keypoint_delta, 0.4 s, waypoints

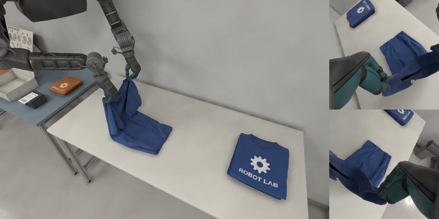R -306 625 752, -42 88 21, 79 47 -39, 0, tips 17 41 123, 22 51 126, 3 46 125, -12 46 122. L -214 610 929, -41 89 20, -80 -46 39, 0, tips 16 -37 125, 22 -49 125, 4 -47 125, -13 -47 122. Base. Camera 1745, 0 69 73, 100 0 0

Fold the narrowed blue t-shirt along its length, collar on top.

R489500507502500498502500498t504532482i496475487m502490494r500501500 L490500505500500502500500502t504462480i496524488m501511494r500500500 B512504500
